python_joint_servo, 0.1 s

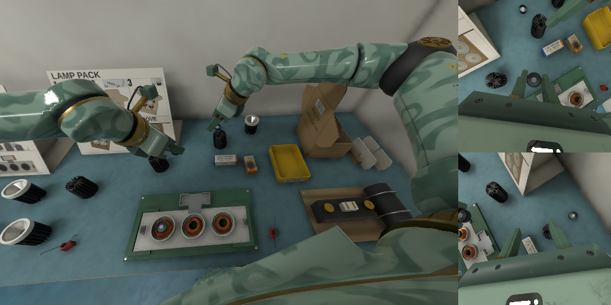R joints 107 44 -101 106 -107 58 -9, 554 -106 160, 30 45 -84, 83 -56 0, 56. L joints 115 34 -105 120 -116 61 18, 470 26 174, 28 -42 -87, -84 -55 0, 29. Torso joints 271. Base. Camera 165 -25 498, 58 -20 -79, -33 -94 0
right.servo_j([1.861, 0.766, -1.757, 1.848, -1.862, 1.018, -0.149])
right.gripper.move(0.056)
left.servo_j([2.003, 0.587, -1.834, 2.092, -2.031, 1.064, 0.314])
left.gripper.move(0.029)
torso.move(0.271)
base.move(0.000, 0.000, 0.000)

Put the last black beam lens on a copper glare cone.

right.servo_j([1.823, 0.701, -1.744, 1.656, -1.761, 1.022, -0.345])
left.servo_j([1.962, 0.577, -1.851, 2.156, -2.033, 1.027, 0.237])
left.gripper.move(0.023)
